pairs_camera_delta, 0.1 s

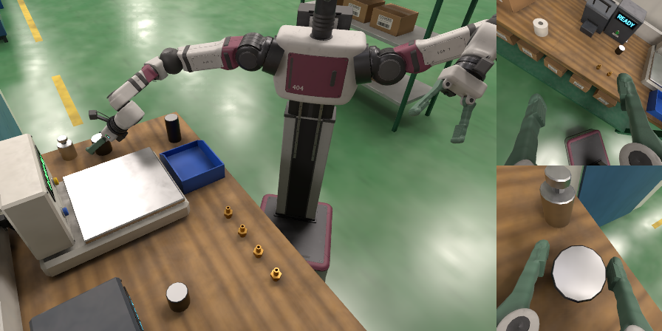R -538 -85 1234, -75 39 53, 17 -67 73, 81. L 408 -88 746, -51 86 -1, -85 -51 -10, 100. Camera 1656, 0 -74 -67

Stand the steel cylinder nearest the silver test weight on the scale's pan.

R: position x=-1 y=+0 z=+1 rotation rx=+0.0 ry=-0.2 rz=+0.1 grip=-11 | L: position x=+0 y=+0 z=+0
